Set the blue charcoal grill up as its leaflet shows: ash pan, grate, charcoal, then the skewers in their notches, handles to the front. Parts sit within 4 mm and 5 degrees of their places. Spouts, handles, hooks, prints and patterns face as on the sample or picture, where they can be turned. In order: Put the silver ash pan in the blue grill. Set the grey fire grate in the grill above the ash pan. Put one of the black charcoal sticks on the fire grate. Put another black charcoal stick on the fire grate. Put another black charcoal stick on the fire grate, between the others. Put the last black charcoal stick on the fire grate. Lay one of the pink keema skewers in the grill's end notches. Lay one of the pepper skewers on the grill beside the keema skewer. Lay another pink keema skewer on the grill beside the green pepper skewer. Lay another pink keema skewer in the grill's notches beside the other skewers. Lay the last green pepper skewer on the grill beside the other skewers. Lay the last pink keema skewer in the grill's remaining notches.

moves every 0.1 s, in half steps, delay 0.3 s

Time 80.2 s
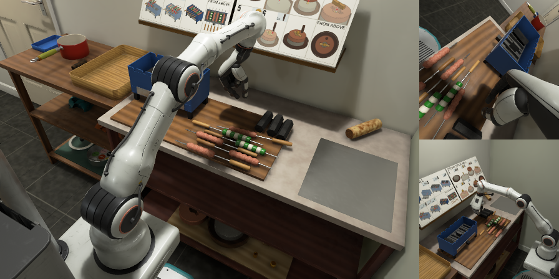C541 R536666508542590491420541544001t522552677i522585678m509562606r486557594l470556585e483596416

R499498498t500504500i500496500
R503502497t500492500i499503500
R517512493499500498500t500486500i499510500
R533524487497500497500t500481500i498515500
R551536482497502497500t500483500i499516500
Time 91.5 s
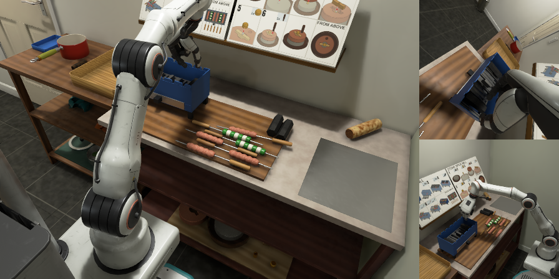C541 R487643526536593512416526548024t521534676i522598678m509562605r486557593l469556584e463582408

R590538466483500496500
R590542466484500498500
R589542464484502498500
R587544465484502498500
R587546465485500500500
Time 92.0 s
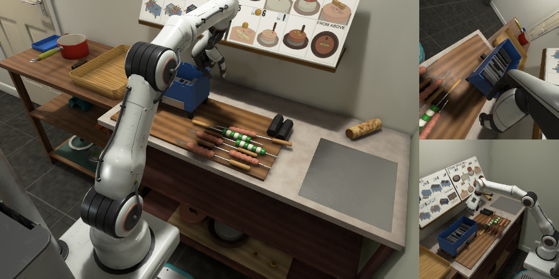C541 R512650516540591505418534546024t521535676i522598678m509562605r486557593l469556584e471585409

R585546466485500500500
R586548463488502496500
R583548464491502495500
R582548463494500496500
R579548461494500496500
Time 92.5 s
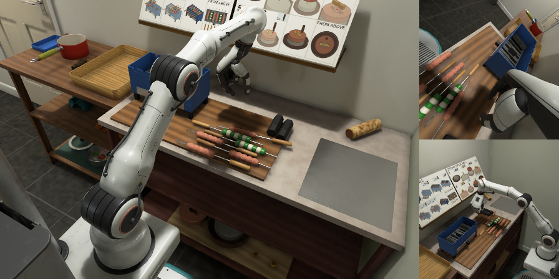C541 R536663506540591493418539541024t521535676i522598678m509562605r486557593l469556584e484596416

R573544462496500495500
R564540466495500493500
R548528474
R530518484
R516508491
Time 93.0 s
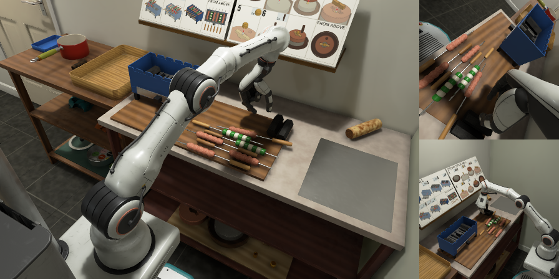C541 R558676496543589487419544539024t521535676i522598678m509562605r486557593l469556584e494605416

hold
R497498499499500498500
hold
hold
hold
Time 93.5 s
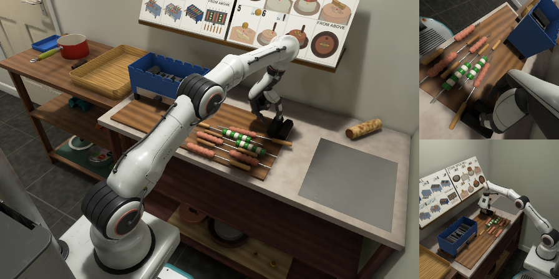C541 R566681492544589485420546538023t521535676i522598678m509562605r486557593l469556584e498608416

hold
hold
R496498500
hold
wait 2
R503514497t500501500i500498500
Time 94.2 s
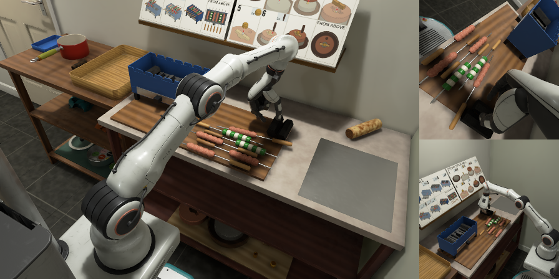C541 R566681492545588485420547538023t521535676i522598678m509562605r486557593l469556584e497608416

R507532497502498499500t500503499i500496499m500500499l501500500
R509542496t500501500i500499500m500500501
R507538495t500504499i500496499m500500499
R505530496t501509498i501491498m500500496r500500496l500500497
R503522497t500499501i500501501m500500501r500500501l500499501
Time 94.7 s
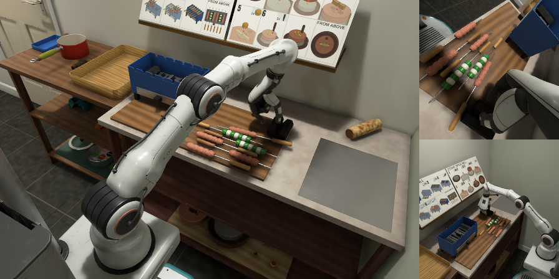C541 R567686492545588486420547538020t522537676i522596677m509562605r486557593l470556584e498608416

R499514498t500500501i500500501m500500501r500500501l500500501
R496508500t499494501i499505501m500500503r500500502l500500502
Rt499496501
R499504498
hold
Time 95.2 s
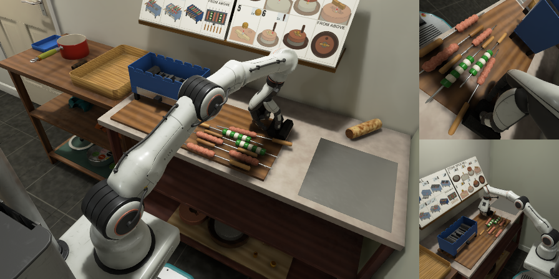C541 R568693491545588486420547538018t522539676i522594678m509562604r486557593l470556584e499610416

hold
Rt500501500
hold
hold
R496498500
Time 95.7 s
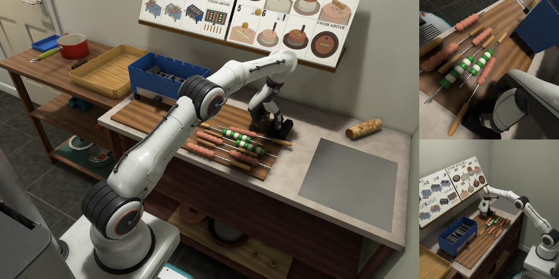C541 R568693492545588486420547538023t521535677i522596678m509562606r486557594l470556585e499610416

R492498501t500501499
R491498504
R493498503
R496498500
hold
R503498497
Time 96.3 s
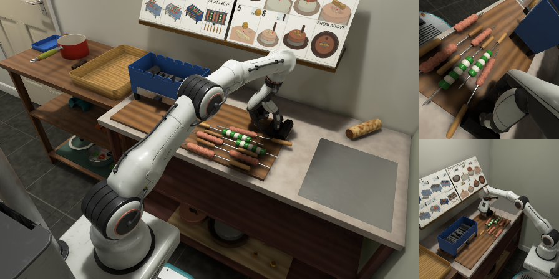C541 R567693492545588486420547538022t521536676i522596678m509562606r486557594l470556585e498609416

R507498495
hold
hold
R499498498
hold
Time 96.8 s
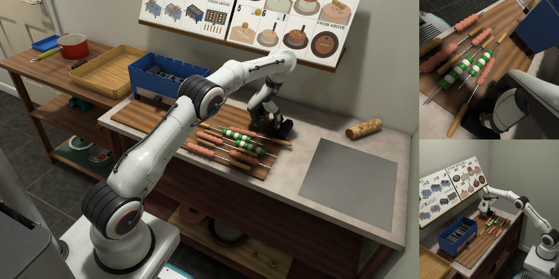C541 R567693492545588486420547538022t521536676i522596678m509562606r486557594l470556585e498610416

Rt500502500i499498500
Rt500504500i499496500
Ri500495500
Rt500503500i500494500
Rt501504499i501495498m499500499
Rt501514497i502486496m500500496r500501497l501500497
Rt502524493i504477492m500499495r500500496l501501496
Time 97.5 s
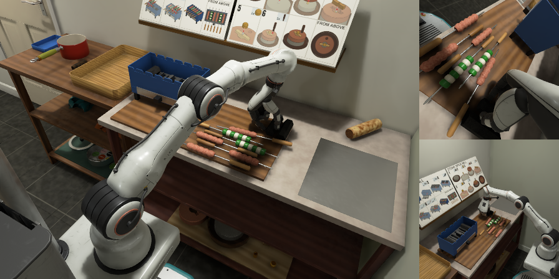C541 R567693492545588486420547538018t521539676i521594678m509562605r486557594l470556585e498610416

Rt502527492i504475492m500500495r500500496
R497494499i504474492m500500495r499500496l501501496
R494476500m500500496r499500496
R484456504503500501500t503526492m500500496r500501496l500501497
R464438512506500504500m500500496r500501496l500501497
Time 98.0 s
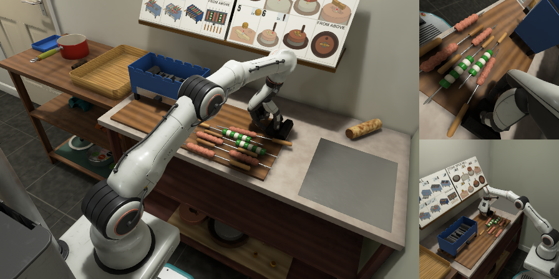C541 R567693492545588486420547538015t521540676i522592678m509561600r486557590l470556581e498610416

R441432520507500506500m500500496r500501496l500501497
R428430525509500507500m500500496r500501496l500501497
R422430527514500507500
R420432526519498505500m500501497r499502498l500501498
R415434526523498504500
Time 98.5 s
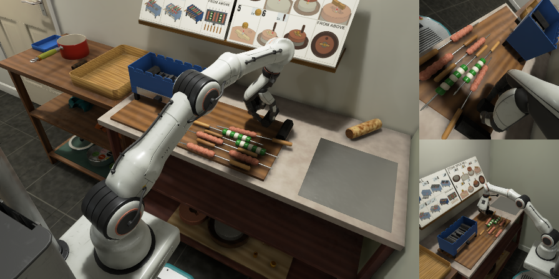C541 R560682495543590489419543539015t521540676i522592678m509562593r486558583l470558576e494604415

R415438524526498505500m500502499r499502498
R414440526528498506500
R414442526526498507500
R414444526523496510500
R412448529522494513500
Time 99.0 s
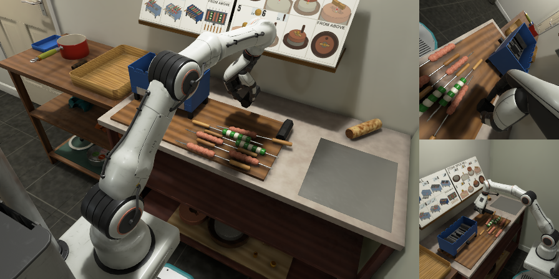C541 R538665504539592506417533545016t521540676i522592678m509563589r485560580l469560573e482587406

R411452530521494515500
R411458530520494518500
R409460530518494519500
R407466531515494520500
R408470533511494522500
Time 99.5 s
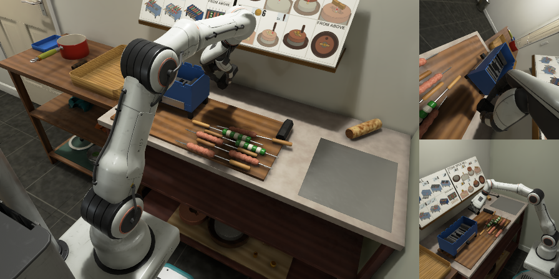C541 R514650513531591527413515548016t521540676i522592678m509564589r485561579l469560573e470577397

R407476536507494523500
R405480536503494525500
R405490536497494525500
R404496539493496525500
R404504541487498522500
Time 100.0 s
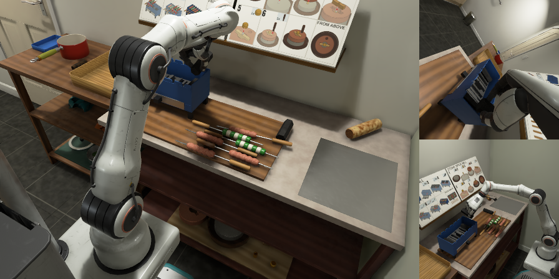C541 R488642524513592538410494544016t522540676i522592678m509564589r485561579l469560573e465575397

R405510538487498520500
R411514536486498519500
R422516531489498515500
R441514524493500514500
R461510516497500510500
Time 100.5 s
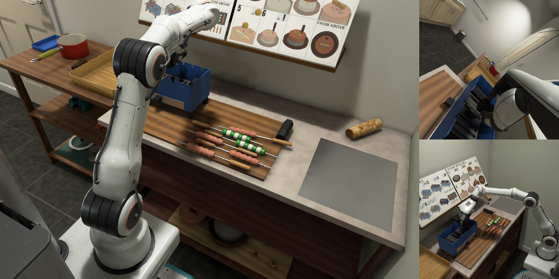C541 R460642535492595529412480543016t522540676i522592678m509564589r485561579l469560573e464582408

R483500507
R496498500
hold
hold
hold
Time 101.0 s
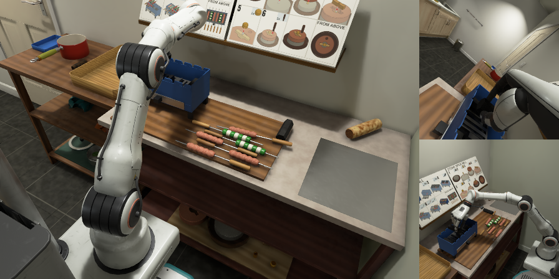C541 R446646541483596522414475544016t522540676i522592678m509564589r485561579l469560573e462588417

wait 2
R503496497
hold
R502496495
R500496496500500500500
hold
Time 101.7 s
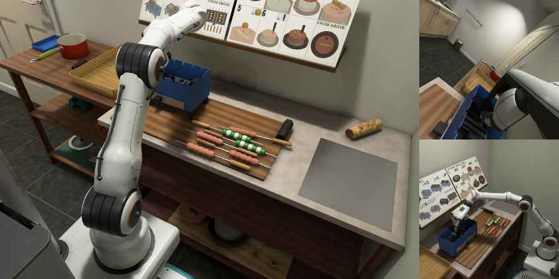C541 R446646541483596523414474543016t522540676i522592678m509564589r485561579l469560573e462587416

R501500497
R499518498
R498538501503498501500
R496550501503496501500
R496554501
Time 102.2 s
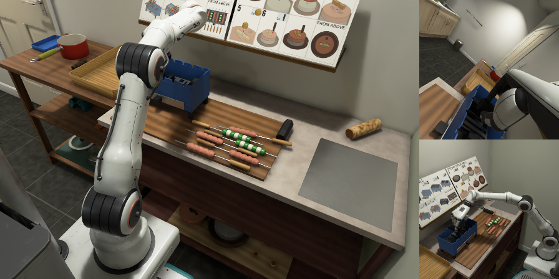C541 R446646541483596523414474544016t522540676i522592678m509564589r485561579l469560573e462587416

R494552500503496501500
R496550501
R496544501
R496538500
R496528500502498499500
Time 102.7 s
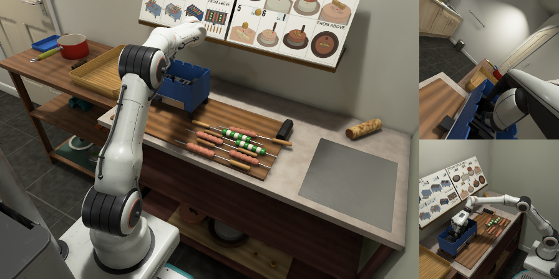C541 R444661542481595523413473540016t522540676i522592678m509564589r485561579l469560573e462590419

R497522499
R499510498
R501500497
hold
hold
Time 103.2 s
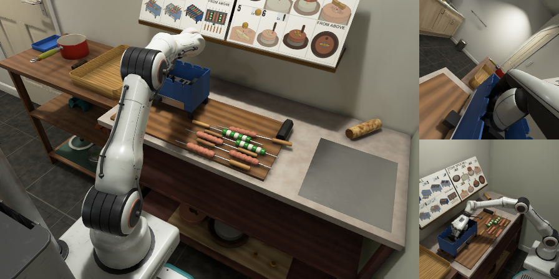C541 R443670543481595524412473539016t522540676i522592678m509564589r485561579l469560573e462592421

Rt502513497i502487497
Rt499500500i500499500
Rt500499500i500501500
Rt500499500i500501500
Rt500499500i500502500
Rt500497500i500502500
Rt500496500i500502500
hold
Rt500496500
Rt500496500
R503498497t500495500r501500500l499500500
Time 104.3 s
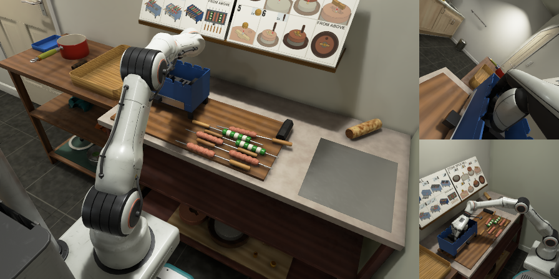C541 R443670543481595524412473539021t521538676i521596678m509564589r485561579l469560573e462592421

R505498496t500495501
R509496494
R510496492r499500500l501500500
R510498492
R507498495
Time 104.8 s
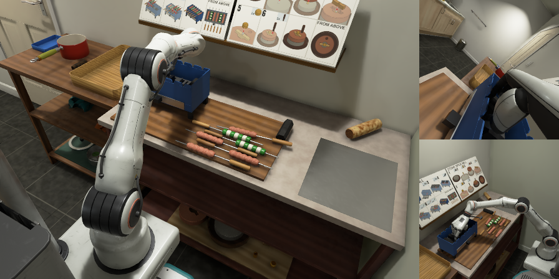C541 R443670543481595524412473539023t521536676i521597678m509564589r486561579l468560572e462592421

R505494496m500500501r500500501l501500501
R503486497t500501500i500501500m500499507r500497504l501498505
R506474493t500502500m500497510r500497509l502496507
R510460492m499498510r500499506l501498504
R511442491m499500507r500500503l500500502
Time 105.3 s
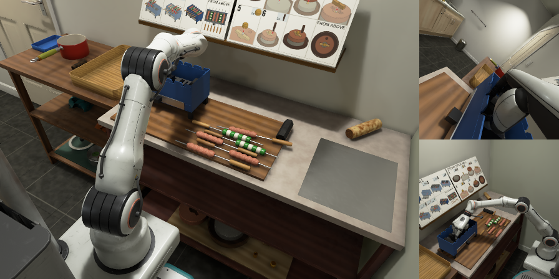C541 R445669542481595524412473540026t521533676i521597678m509564590r486560580l468559573e463592421

R512426493m500500503r500500503l500500502
R520416490502502499500m500500503
R532418483507502495500m500501503r500500503l501500502
R552432475511502489500r500500503l501500502
R574450464517502482500r500500503l501500502
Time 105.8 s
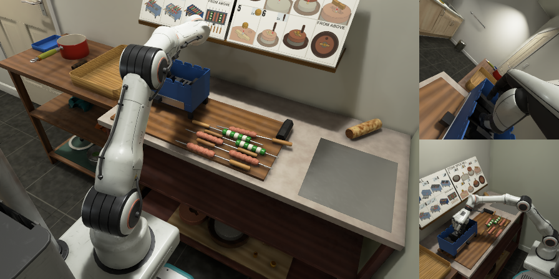C541 R448655540481595524412473539024t521535676i522598678m509561602r486558589l469556580e463589418

R591476459519504477500m500500501r500500503l501500502
R594492456516504476500l501499502
R595504457511504478500
R596512459504506479500
R594518460498506479500
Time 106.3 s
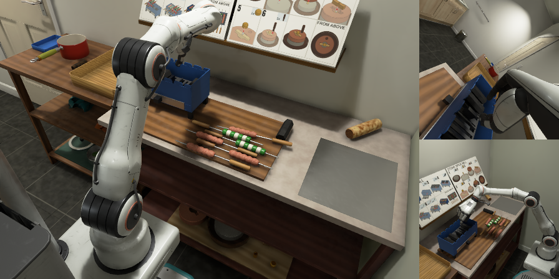C541 R467642533496593538410480539024t521535676i522598678m509562605r486557594l470556584e464580405

R594520460494506481500
R594522460493506481500
R590526461491506482500
R588528462488508481500
R590532461486508482500
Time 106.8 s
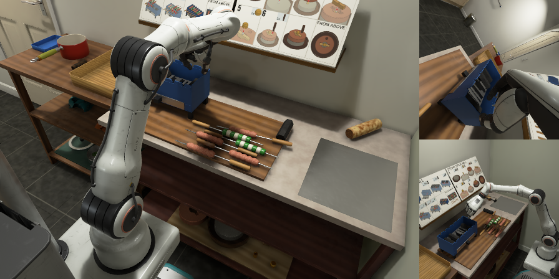C541 R493646522515591539410496543024t521535676i522598678m509562605r486557594l470555585e467576397

R590532461485506484500
R589534464484506487500
R587534465482506488500
R587536465478506489500
R591538463477506492500
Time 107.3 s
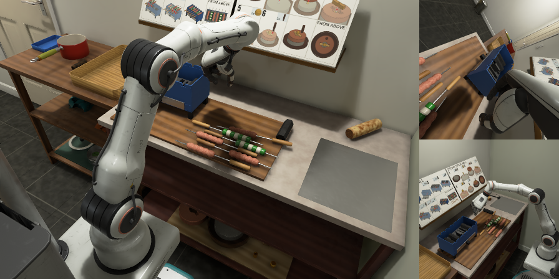C541 R519655511530591528413514547024t521535676i522598678m509562605r486557594l470555585e472577396

R589540464475504493500
R590540461474504493500
R586540463476504495500
R586542463478504494500
R586544461480504493500
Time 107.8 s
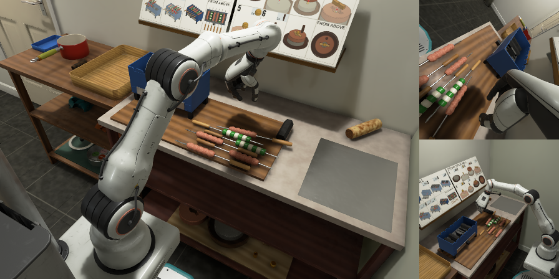C541 R543665500537592508416530546024t521535676i522598678m509562605r486557594l470555585e483585403

R582542463482504492500
R575538466485504491500
R560532472488502492500
R543522478491502495500
R524512486
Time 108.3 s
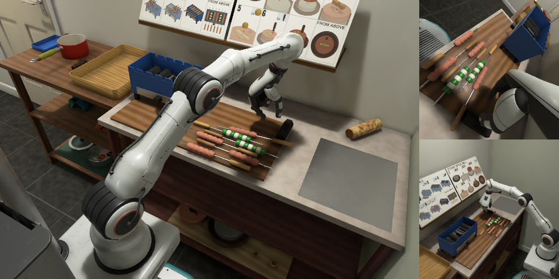C541 R567677489541590490420542542024t521535676i522598678m509562605r486557594l470555585e496601411

R509504494499500496500
hold
hold
hold
hold
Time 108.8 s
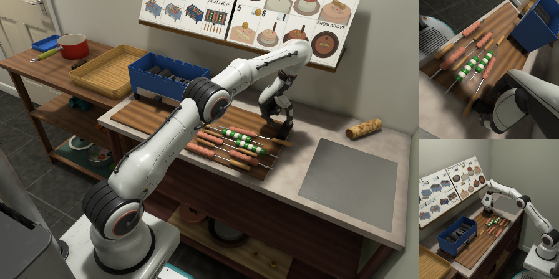C541 R575681484544588484422547541024t521535676i522598678m509562605r486557594l470555585e502609413

hold
R497498499
R496498500
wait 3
R502518495i500500499
R504536494
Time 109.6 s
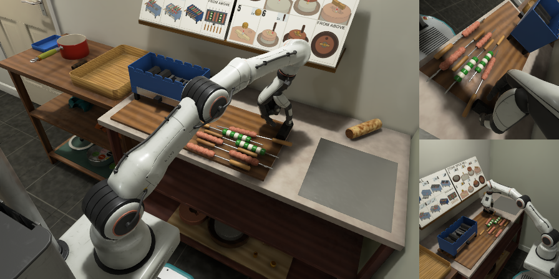C541 R575681485545588484422547541024t521535676i522598678m509562605r486557594l470555585e501608413

R506542493i500501500
R507538495
R507532495
R505526496
R501512497
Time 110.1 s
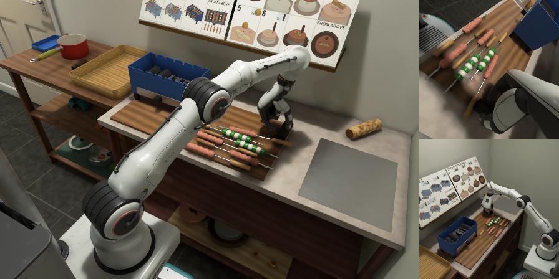C541 R576688484544588484422547541024t521535676i522598678m509562606r486557594l470555585e502609413

R499502496
R499500496500498500500i499501500
hold
hold
Rt500502500i500499500
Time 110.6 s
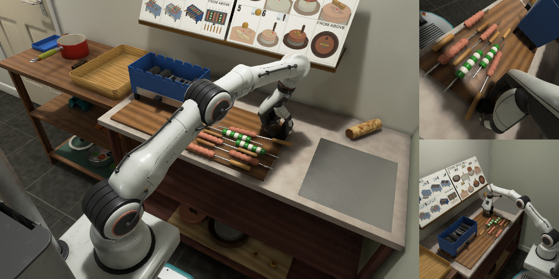C541 R577693483545588484422547541024t521535676i522598678m509562606r486557594l470555585e503610413

Rt500504500i500496500
Rt500504500
Rt500504500i500496500
Rt500504500i500496500
Rt500499500i500501500
Rt500509498i501491498m500500498r500500498l500500498
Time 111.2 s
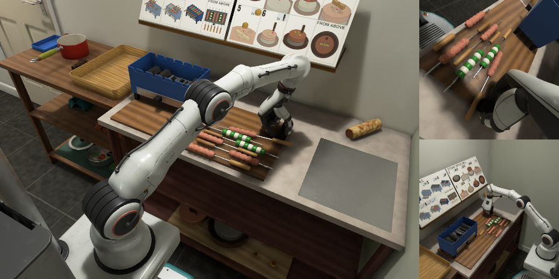C541 R577694483545588485421547540018t522538676i522595678m509562605r486557594l470555585e503611413

Rt502519495i503481495m500499495r500500496l501500496
R500494500t502526492i503474492r500500496
R498476501i503476492m500500495r500500496l501501496
R494456502t503526492i504475492m500500495r500500496l501501496
R474440510503500501500m500500496r500500496
R451434522m500500496r500501496l500501497
R430434530501500504500m500500496r500501496l500501497
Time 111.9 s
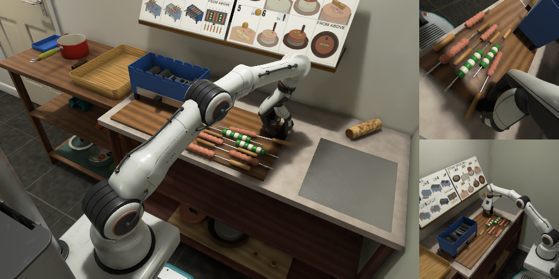C541 R577692483545588484421547540014t521541676i521592678m509561600r486557590l470556580e503611413

R420442532501502504500m500500496r500501496l500501497
R417444534503502503500m500501496r499501496l500501497
R418444533503500503500
R417444534506500504500m500502498r499502498l500501499
R415446534508500503500
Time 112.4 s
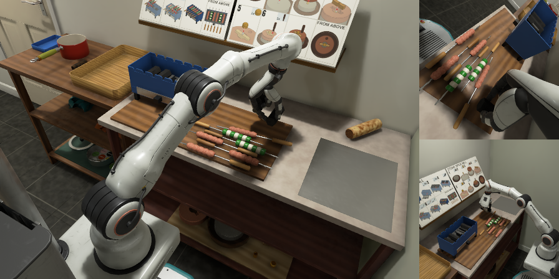C541 R563676490543589486420544541014t522541676i523592678m509561593r486558583l470558575e495603413

R416446532510500503500
R414448533512500502500r500502499
R412448533515500500500
R413452531515500500500
R411454531516500502500
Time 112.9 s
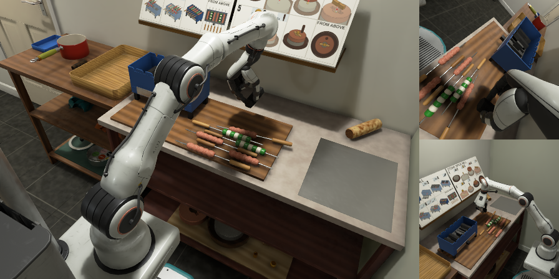C541 R541662500541591491420541543015t522541676i523592678m509564589r486560580l469559573e484593412

R410456534518498501500
R411460531518498501500
R409462532517498504500
R408468533516498507500
R409474532514498507500
